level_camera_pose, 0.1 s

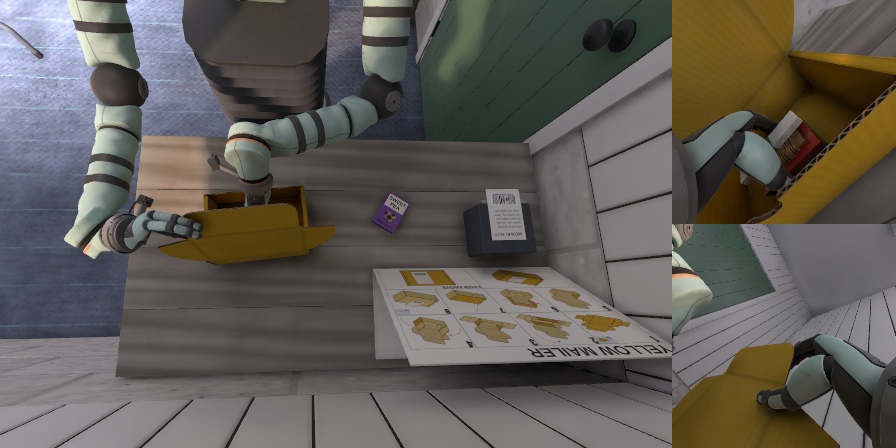R -182 529 90, 96 18 -20, 20 -97 10, 48, tips 18 11 105, 16 72 105, 4 71 105. L -116 727 151, 0 100 -2, -11 2 99, 81, tips 13 10 103, 18 -89 104, 3 -92 105. Base. Camera 1500, 7 98 20, 100 -7 0
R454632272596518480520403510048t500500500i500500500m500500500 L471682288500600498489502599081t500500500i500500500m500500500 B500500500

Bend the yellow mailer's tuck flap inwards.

R455634273596517478523406525045t495501500i501498501m500501500 L471683288500600500489500599081t500499501m500502500
